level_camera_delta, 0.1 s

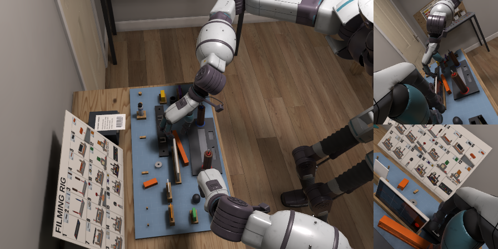R -21 1090 799, -5 100 -2, -94 -5 -33, 27, tips 22 35 153, 34 82 155, 9 82 154. L 79 978 486, -8 98 19, 33 21 -92, 0, tips 21 -51 153, 34 -64 155, 9 -64 154. Base. Camera 1167, 1 79 61, 100 -1 0

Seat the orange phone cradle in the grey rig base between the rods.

R500504500500500500501t500500500i500500500m500500500 Lt500497499i500501500m500501499 B500500500
